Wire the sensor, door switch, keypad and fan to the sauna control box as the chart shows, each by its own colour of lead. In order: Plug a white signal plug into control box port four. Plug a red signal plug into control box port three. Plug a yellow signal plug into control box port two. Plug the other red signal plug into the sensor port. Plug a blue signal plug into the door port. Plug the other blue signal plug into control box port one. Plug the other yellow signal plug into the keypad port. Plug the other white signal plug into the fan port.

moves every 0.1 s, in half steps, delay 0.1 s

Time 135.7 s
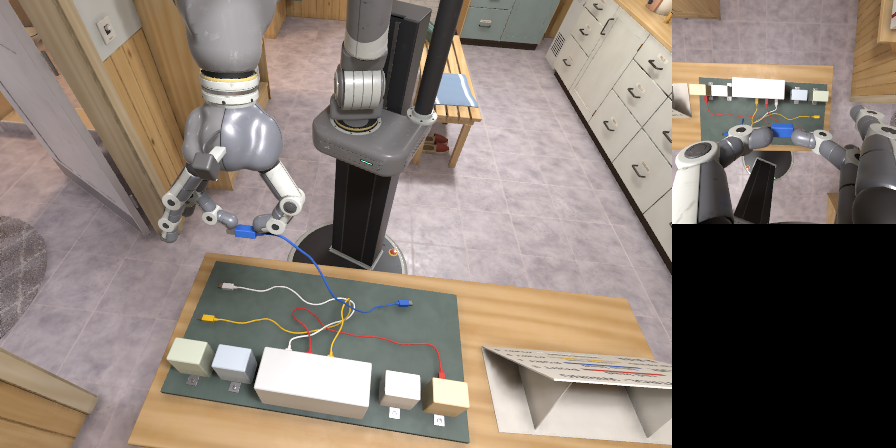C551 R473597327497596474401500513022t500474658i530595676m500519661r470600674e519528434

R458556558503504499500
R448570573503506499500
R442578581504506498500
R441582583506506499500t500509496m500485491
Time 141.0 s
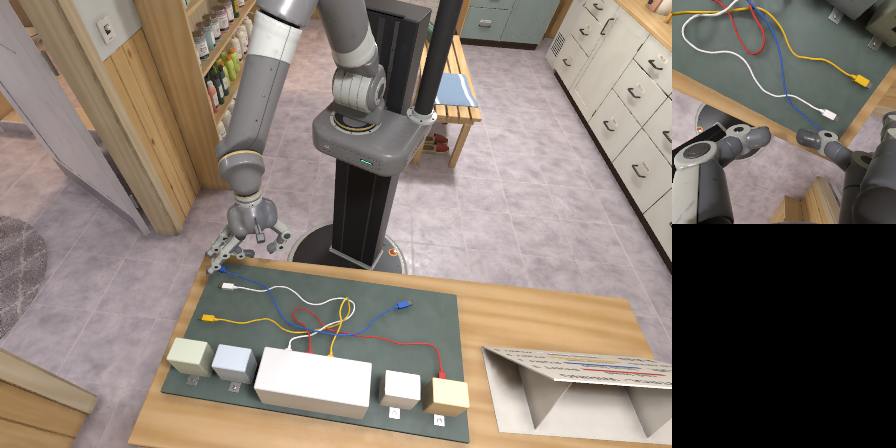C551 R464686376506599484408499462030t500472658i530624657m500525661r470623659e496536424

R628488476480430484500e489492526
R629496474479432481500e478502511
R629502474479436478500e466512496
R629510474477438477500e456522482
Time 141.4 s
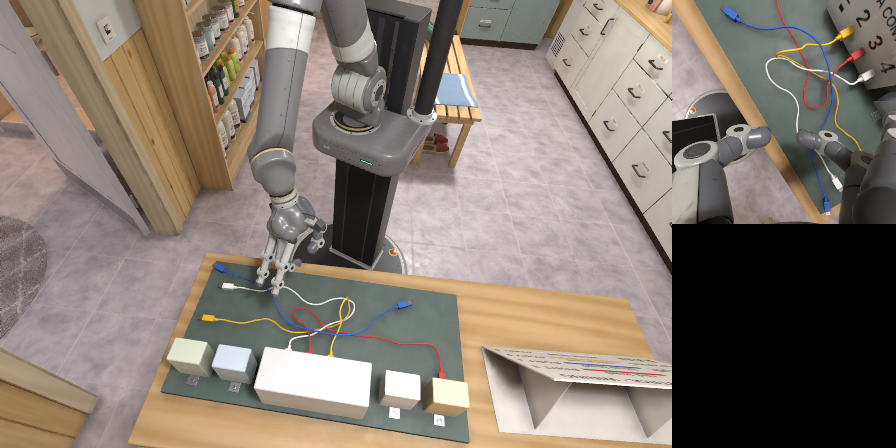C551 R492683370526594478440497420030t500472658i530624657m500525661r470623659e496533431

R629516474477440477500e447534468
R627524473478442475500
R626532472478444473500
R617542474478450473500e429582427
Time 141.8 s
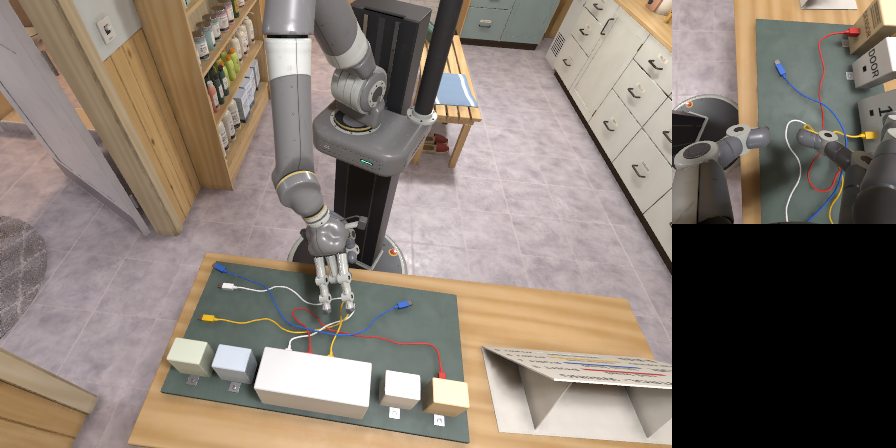C551 R521687365550585481482489402030t500472658i530624657m500525661r470623659e486539425

R609550475481456475500
R602558478481460478500
R588562481480466479500
R555554487486480485500
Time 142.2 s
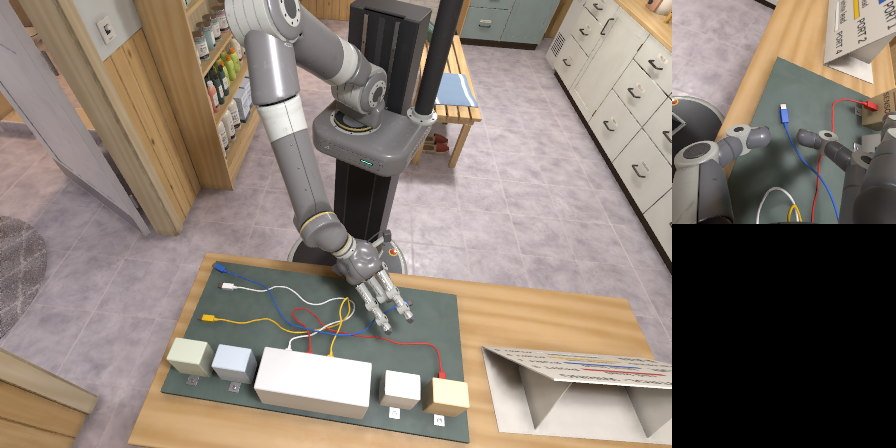C551 R545698360568573490513475404030t500472658i530624657m500525661r470623659e474558408

R522542493496492492500
R507524497
R501510498498502499500
hold
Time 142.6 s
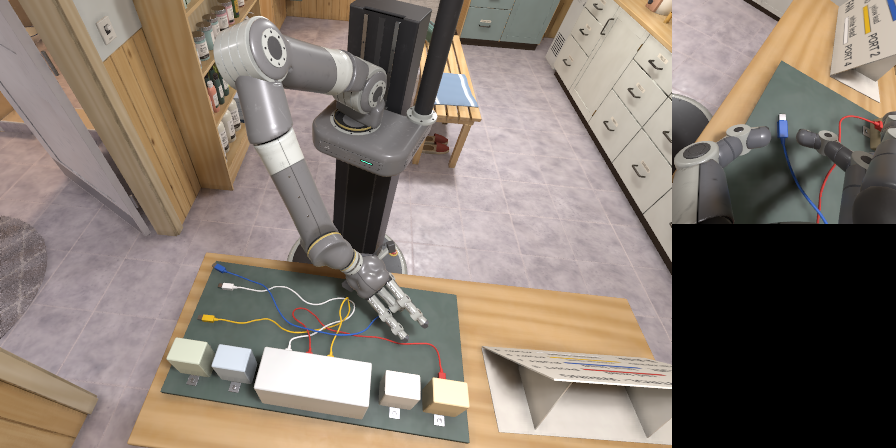C551 R550706359572569492518470406030t500472658i530624657m500525661r470623659e468572400

hold
R502506497505502503500t500503499m500497499r500502498
R505510493510502510500t500502499
R511516488518504517500t500504498i500496504m500493497r500499501
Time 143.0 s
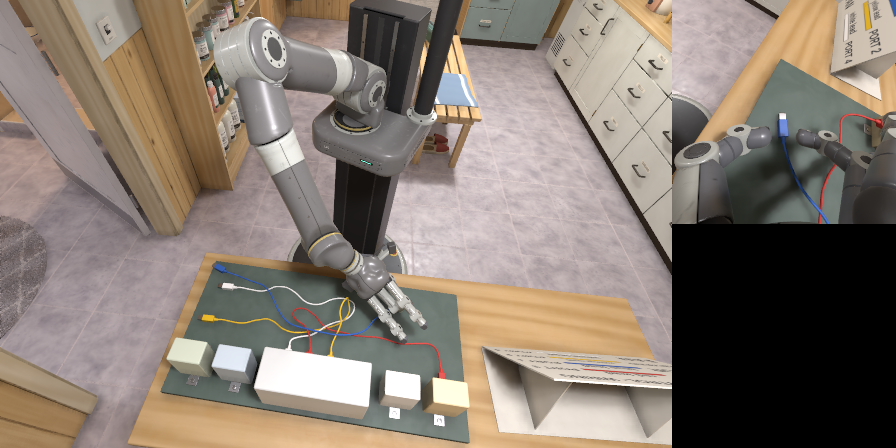C551 R550707359571570493518472406028t500473658i530624657m500524660r470622659e468572400

R514524483524506521500t500500499i500501500m500498499r500502498
R511530483519506518500t500503499i500497503m500495498r500501499
R505532489511504512500t500500501i500501498m500500501r500503497
R499528497505502506500t500501501i500502498m500502502r500504496
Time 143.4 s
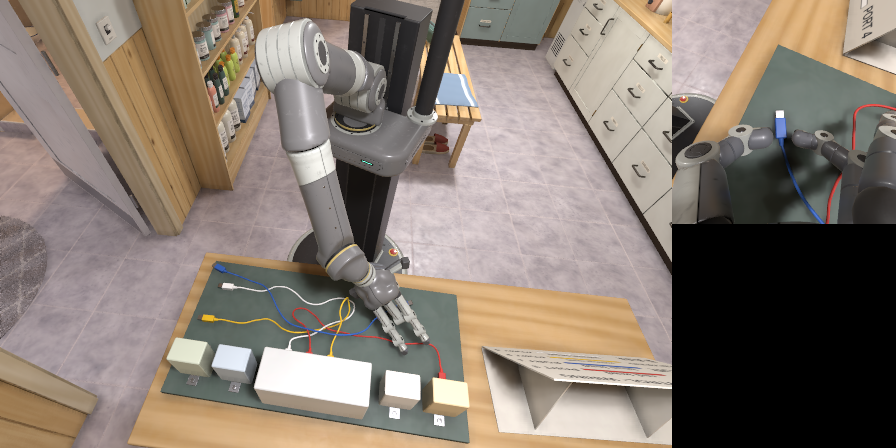C551 R553713356562579501516488402021t500475657i530622659m500519658r470621660e486568392

R500522500
R503514499i500503497r500505496
R500504500i500505496r500503498
Rm500501500r500502498
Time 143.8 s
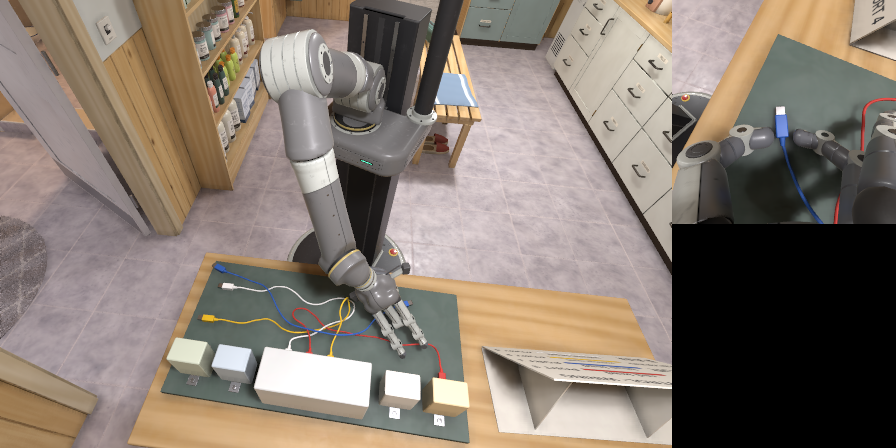C551 R553716356560580502516490402023t500476657i530621660m500522660r470624658e488571389

Rt500499501i500503497r500501499
hold
Rt500503501m500495500r500501499
Rt500504501
Rm500495500
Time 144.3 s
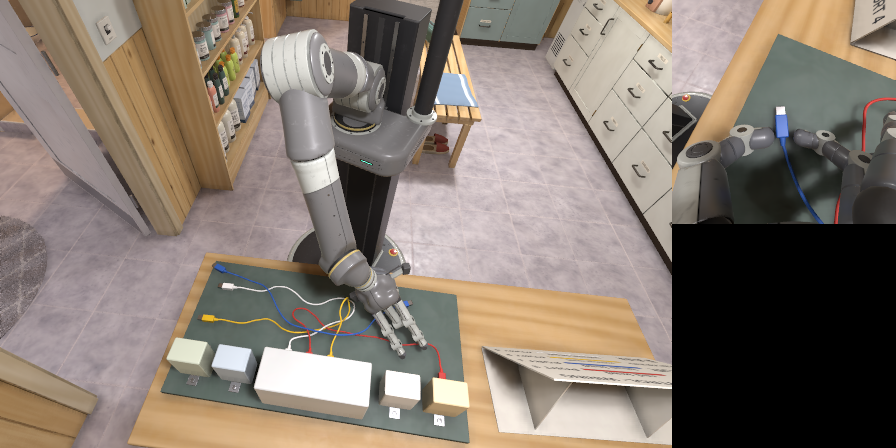C551 R553716356560580502516490402022t500476657i530625657m500522660r470624658e489571389

Rt500504500m500495500
Rt500504500m500495500
Rt500504500m500495500
Rt500501499m500497498
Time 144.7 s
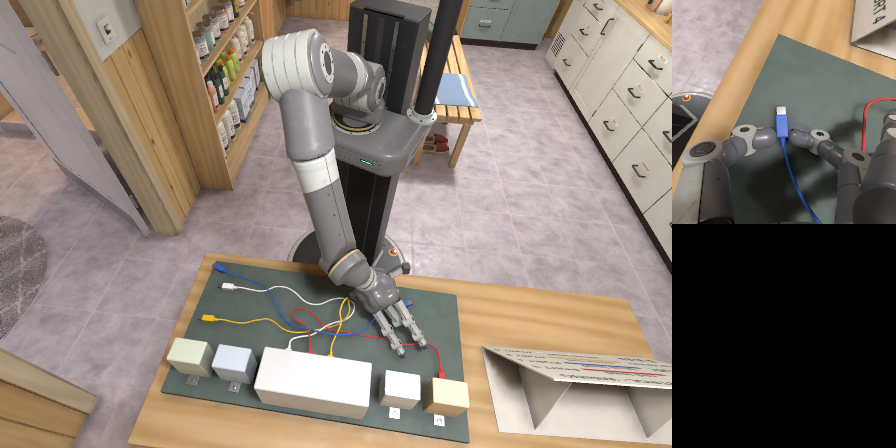C551 R553716356560580502516490402014t500479658i530625657m500516661r470624658e489571389

Rt500504498i500495504m500492496r500498501
Rt500507496i500493506m500487493r500494505
Rt500508496i500492506m500487493r500491507
Rt500508496i500492506r500490508
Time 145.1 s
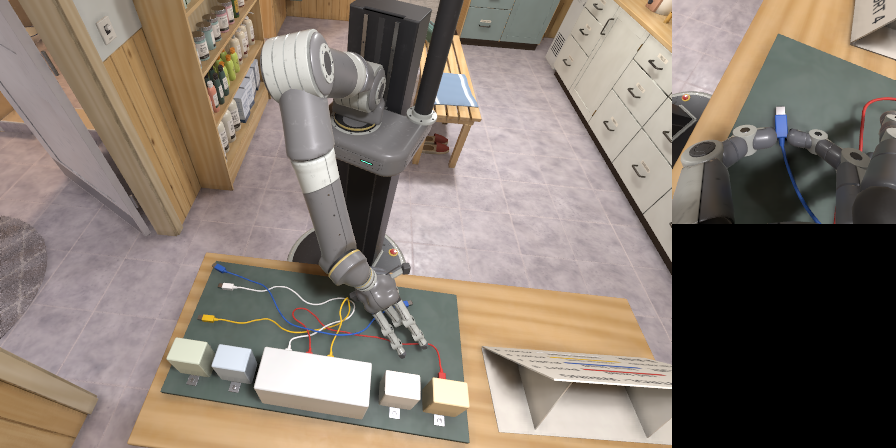C551 R553716355560580501516490402011t500479658i530621660m500513660r470621660e488571389

R501504503i500492506r500490508
Ri500492505r500491507
Rt500508496i500492505m500488493r500491507
Ri500492505
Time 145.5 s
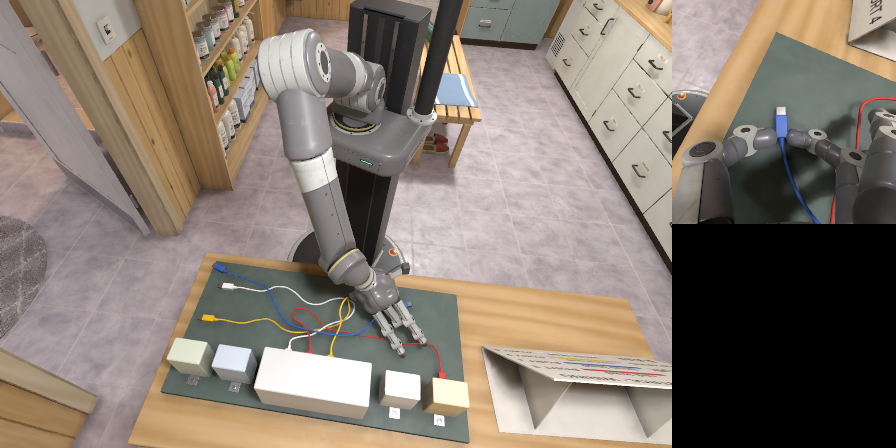C551 R552716355560580500516488402010t500480657i530611667m500513660r470618663e487571389

R501502506t500510496i500492505m500485492
R501490506t500512495i500492505m500482490
R502470504t500512494i500492504m500481489r500491506
R502440501504506501500t500512494
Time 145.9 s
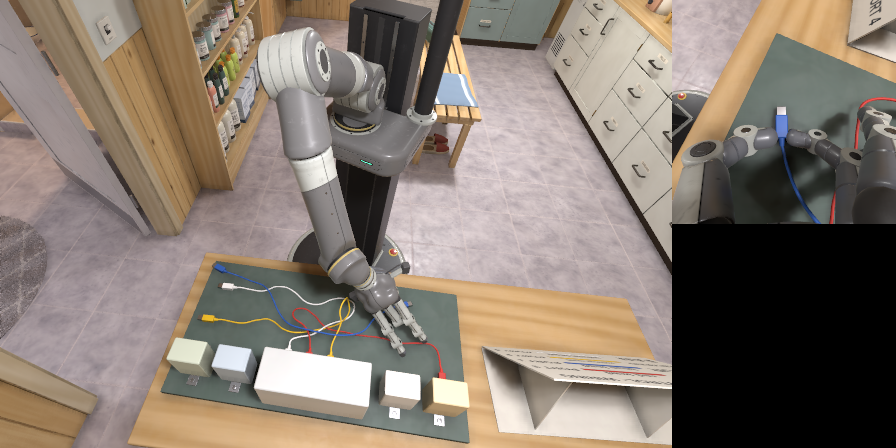C551 R552715355560580500516488402010t500480658i530601673m500513660r470614666e487570390

R501416498506516502500i500496502
R498424492511534512500t500511494i500497501m500483490r500503498
R497448486517550524500t500512494m500481489
R501470481515552527500
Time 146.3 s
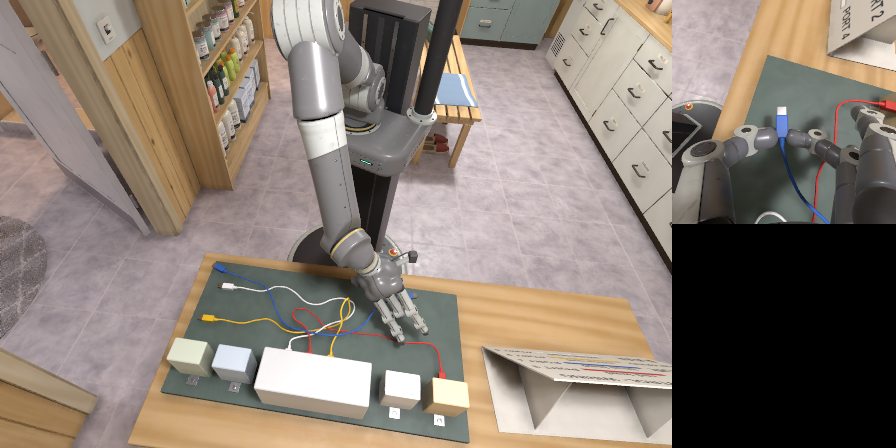C551 R552700354556582496502493400009t500480658i530595676m500513660r470602674e495555398

R500482478508550527500
R497488476501548527500
R498492474495548525500
R498498474490546525500e574484519
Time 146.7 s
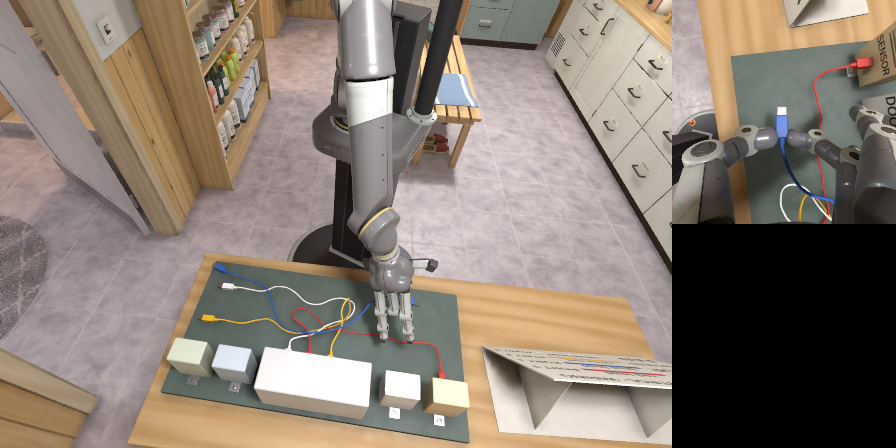C551 R551695350535592484465497406009t500480658i530594676m500513660r470604673e515544406

R496500473486546520500e559492513
R496500471481548516500e542498507
R495504472479550513500e521506495
R495506472478550507500e507514483
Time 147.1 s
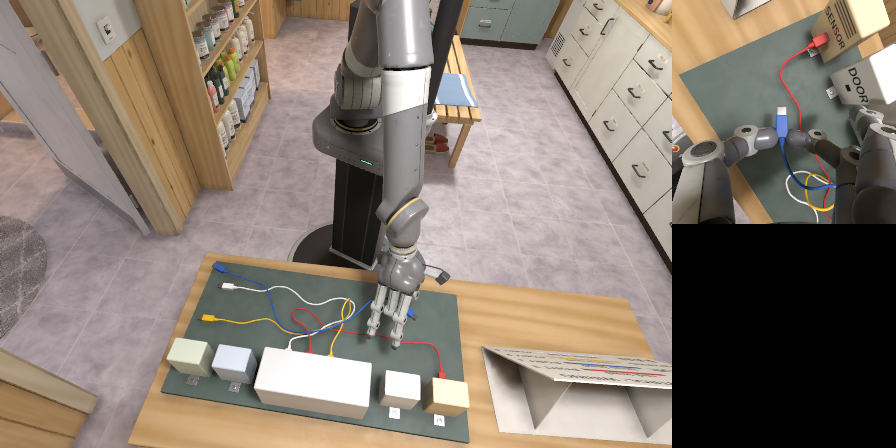C551 R550695343513593467435483426009t500480658i530594676m500513660r470604673e528542409

R494508469476552503500
R494510467474556499500
R497518459474566492500
R495526451472574484500
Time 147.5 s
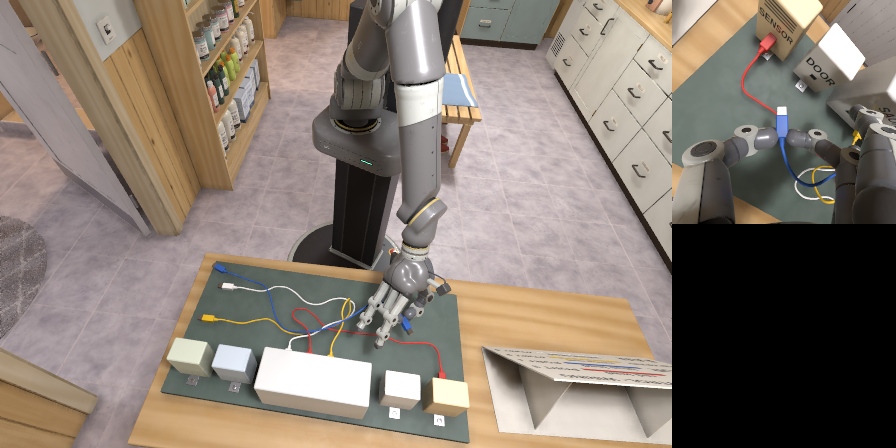C551 R548696336494587450412472461009t500480658i530594676m500513660r470604673e530546404

R492536444475572476500
R490546437482564470500
R491544446488540475500
R493534464495516489500
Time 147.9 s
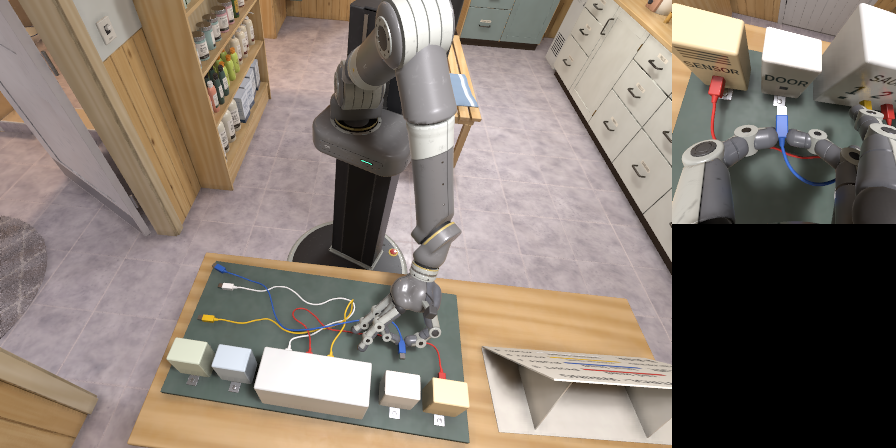C551 R547703324480580444402486515009t500480658i530594676m500513660r470604673e533558393

R495518482
hold
R500502500t500509496m500487493r500503498
R500500500t500506498i500499500m500491496
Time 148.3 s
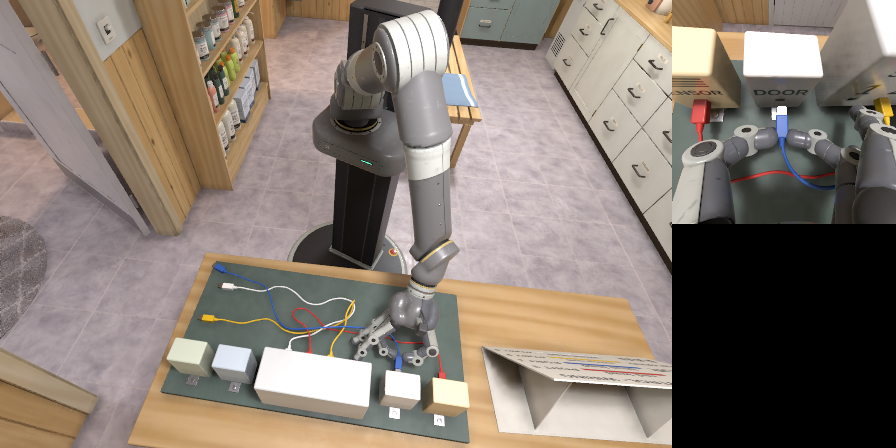C551 R546708318480580443403491523009t500480658i530594676m500513660r470604673e532563389

hold
Rt500506497i500501500m500490495
R500500500
R500500493
R500500486
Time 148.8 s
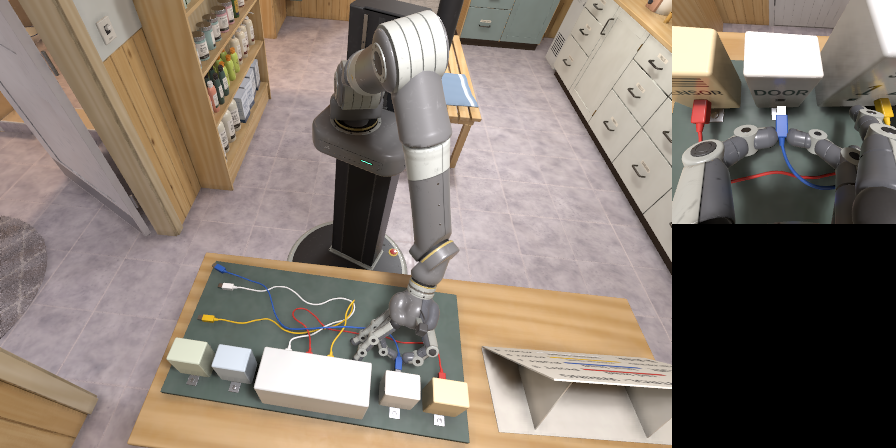C551 R546708318480580443403491522010t500480658i530595676m500513660r470604673e532563388

R500500486
R500498490
R497498493
R497498493
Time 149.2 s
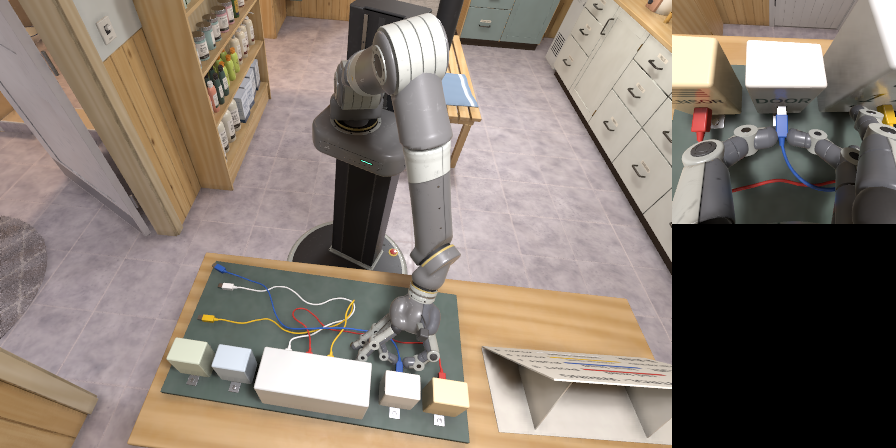C551 R546708315480580443403491522010t500480658i530595676m500513660r470604673e532564388

R497498491t500507496m500489494
R497500491498502499500t500508496m500487493
R497500491t500509495m500485492
R497500493500502500500t500510495m500484491
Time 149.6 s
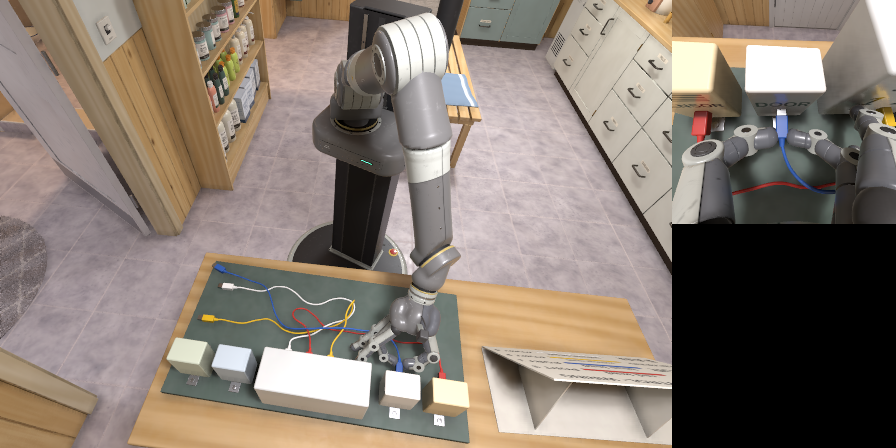C551 R546707314480580443403492523010t500480658i530595676m500513660r470604673e532564388

R496500495t500511494m500482490
Rt500513494m500480489
hold
hold
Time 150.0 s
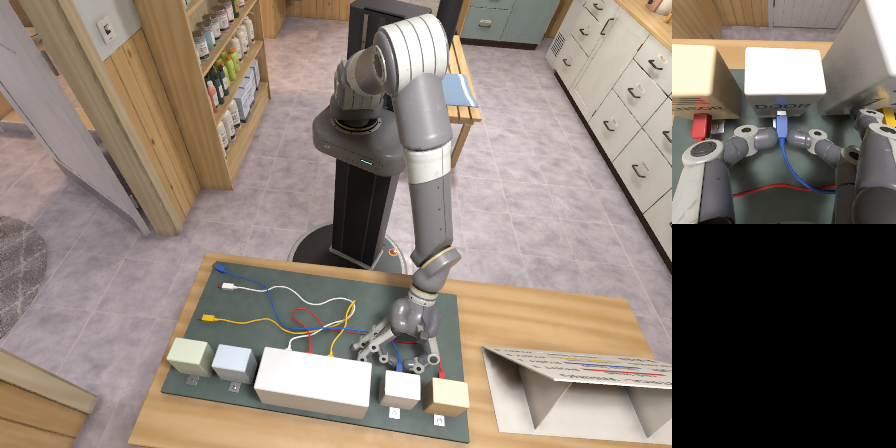C551 R546707314479580443403492523009t500480658i530595676m500513660r470604673e532564388

R499500497t500506497m500490495r500502499
R500500500t500500499m500499500r500501500
R500500500t500498500m500501500
Rt500497500m500502500
hold
Ri500502499m500502500r500502499
hold
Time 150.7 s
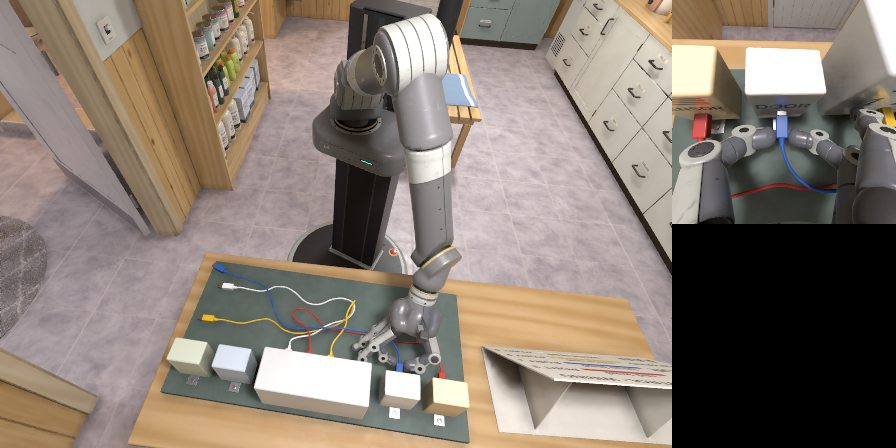C551 R546707314479580443403492524015t500477658i530595676m500516660r470604673e532564388

hold
R499500504500498500500t500502500i500514493m500501500r500509494
R500502507i500519489r500509494
R499502512502496501500i500518489r500515489
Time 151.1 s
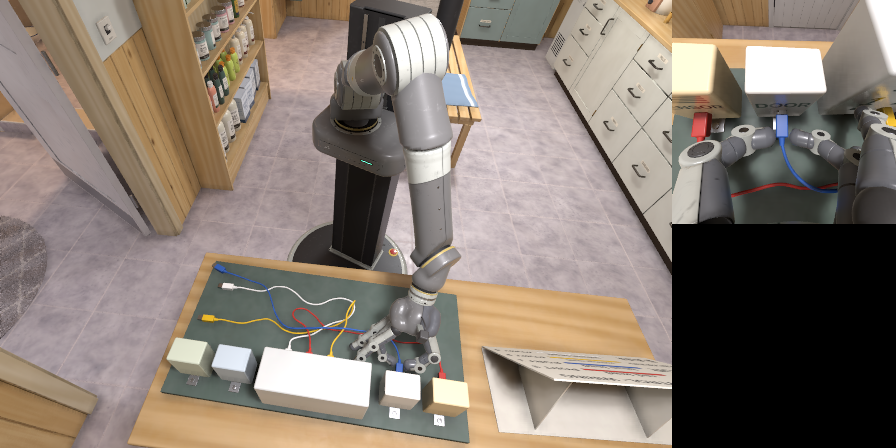C551 R546708315480580443403492523016t500478658i530604672m500517661r470609669e532564388

R500502514i500513490
R499500512501496503500t500501500i500508494
R500500507i500506495r500504496
R499500504500498500500i500505496r500503497
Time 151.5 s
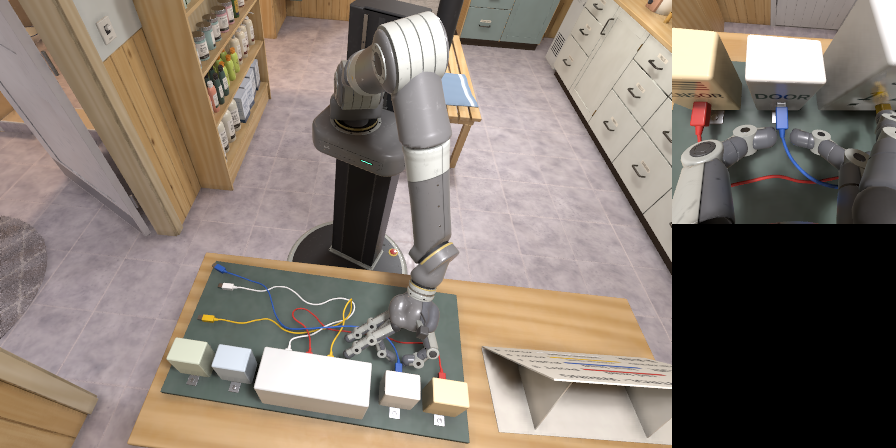C551 R546708317480580443403490520015t500479658i530620661m500517661r470621660e532563388

Rr500503497
Ri500502498
Ri500501499
Rt500504500m500495499
Rt500505500m500494499
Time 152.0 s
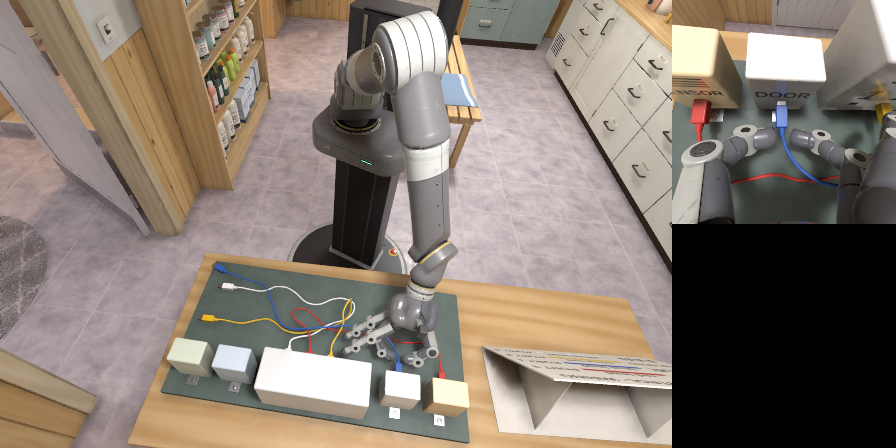C551 R546708317481580443402490520014t500480658i530624658m500517661r470624657e532563388

Rt500505500
Rt500499500m500495500
Rm500495500
Rm500495500
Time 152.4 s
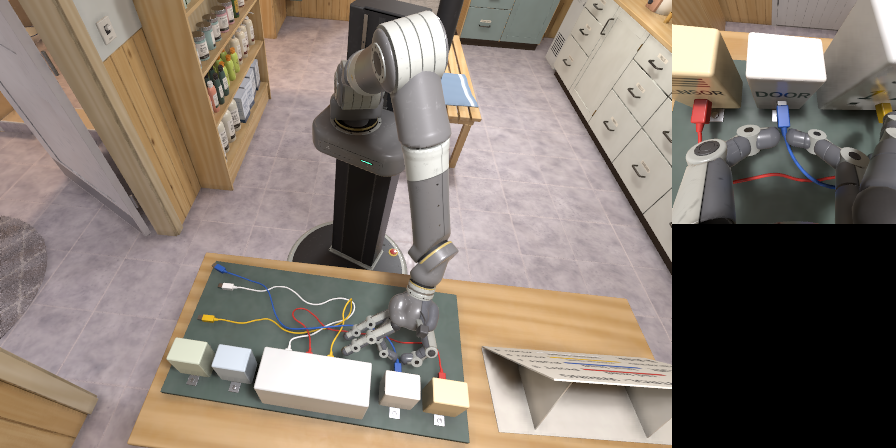C551 R546708317481580443402490520006t500482658i530624657m500512660r470624657e532563388

Rm500495500
Rt500502499m500499499
Rt500505498i500498501m500496497r500499501
Rt500507497i500493506m500493495r500494505
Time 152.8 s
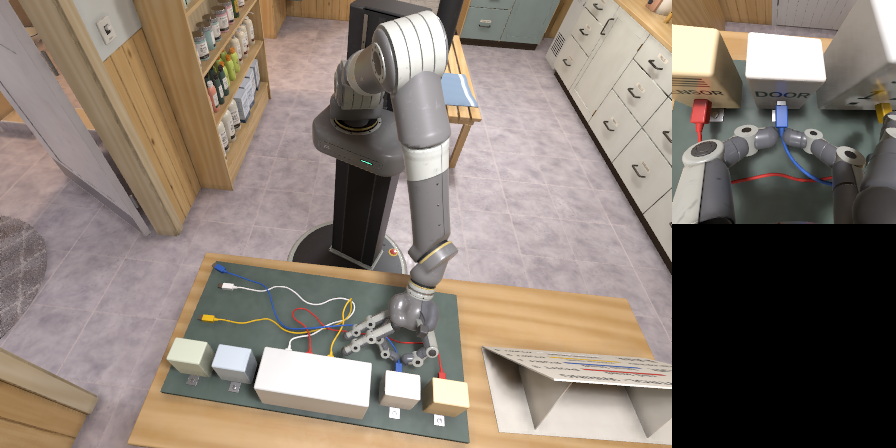C551 R546708317481580443402490520005t500481658i530624657m500509660r470624657e532563388

Rt500508497i500493506m500491495r500493506
Ri500492506r500492506
Ri500492506r500492506
R499500497i500492506r500492506
